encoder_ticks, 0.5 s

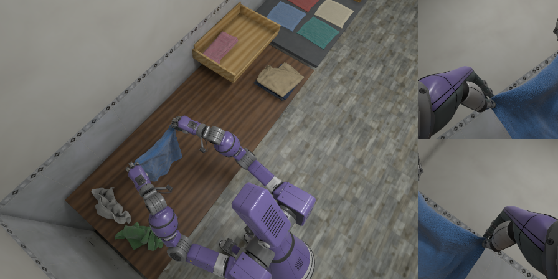R joints 100 14 -20 85 23 -68 13, 720 -114 485, 69 15 -70, 68 17 71, 0, tips 15 39 125, 20 55 127, 4 52 126, -12 47 122. L joints 101 20 -22 83 32 -64 11, 724 149 484, 69 -18 -71, -68 18 -71, 0, tips 18 -38 125, 24 -54 126, 5 -53 126, -13 -47 121. Torso joints 418. Base. Camera 261 236 1583, 24 -33 -91, -79 -61 2
3182,2210,1816,3016,2314,1279,2191,0,15,39,125,20,55,127,4,52,126,-12,47,122,3192,2280,1803,2994,2413,1316,2168,0,18,-38,125,24,-54,126,5,-53,126,-13,-47,121,418,0,0,2048

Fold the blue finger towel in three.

3183,2209,1815,3006,2315,1286,2188,0,19,73,108,20,33,117,5,42,120,-12,47,122,3193,2277,1802,2984,2413,1322,2164,0,19,-72,109,20,-35,118,5,-42,121,-13,-47,121,418,-52,6,2046
